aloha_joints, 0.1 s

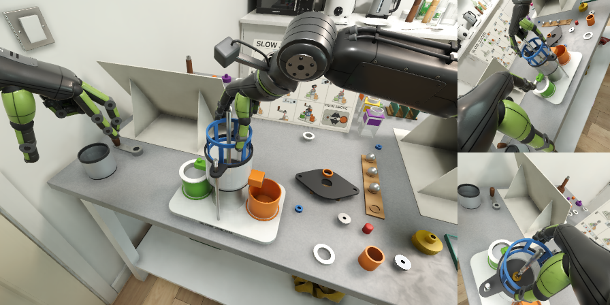R joints 106 32 -87 103 84 -65 60, 491 -1 1060, -9 25 -97, 94 35 0, 91, tips 15 -4 124, 23 102 125, 6 102 125, -10 42 56, -22 41 51. L joints 92 66 -48 115 111 -91 2, 372 230 1126, 0 0 -100, -57 82 0, 95, tips 15 9 124, 23 -98 127, 7 -104 126, -10 -40 66, -21 -39 60. Torso joints 359. Base. Head 0 41. Camera 107 1 1335, 75 0 -66, 0 -100 0
[1.605, 1.143, -0.842, 1.999, 1.934, -1.596, 0.027, 0.99, 0.015, 0.009, 0.124, 0.023, -0.098, 0.127, 0.007, -0.104, 0.126, -0.010, -0.040, 0.066, -0.021, -0.039, 0.060, 1.853, 0.558, -1.510, 1.795, 1.462, -1.139, 1.055, 0.95, 0.015, -0.004, 0.124, 0.023, 0.102, 0.125, 0.006, 0.102, 0.125, -0.010, 0.042, 0.056, -0.022, 0.041, 0.051, 0.359, 0.000, 0.000, 0.000, 0.000, 0.719]

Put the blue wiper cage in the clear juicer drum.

[1.605, 1.143, -0.843, 1.998, 1.934, -1.596, 0.027, 1.00, 0.015, 0.009, 0.125, 0.024, -0.102, 0.126, 0.007, -0.104, 0.126, -0.010, -0.040, 0.066, -0.021, -0.039, 0.060, 1.839, 0.561, -1.517, 1.805, 1.443, -1.129, 1.062, 0.79, 0.016, 0.013, 0.126, 0.023, 0.093, 0.127, 0.006, 0.095, 0.126, -0.011, 0.043, 0.056, -0.021, 0.041, 0.051, 0.359, 0.000, 0.000, 0.000, 0.000, 0.719]
